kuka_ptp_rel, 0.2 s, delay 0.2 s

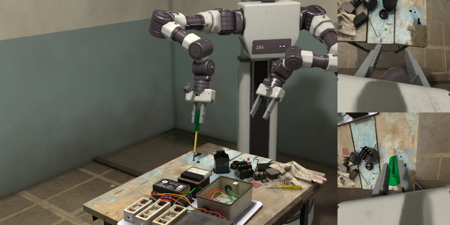R joints 104 61 -124 116 -62 -25 -6, 491 -395 778, 34 -16 -92, -55 -83 -6, 22. L joints 63 11 -85 119 -66 -51 -60, 409 -129 769, 36 -53 -77, -82 -57 0, 60. Torso joints 623. Camera 2189 -588 1365, -95 5 -30, 6 100 -4

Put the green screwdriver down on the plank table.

R: PTP_REL {A1 -5.45, A2 3.58, A3 -0.61, A4 -1.30, A5 15.60, A6 -7.45, A7 -15.32}
R: GRIP(0.0)
L: PTP_REL {A1 0.18, A2 -0.07, A3 0.09, A4 0.11, A5 -0.36, A6 0.12, A7 0.43}
SET_torso({t1 -1.3})
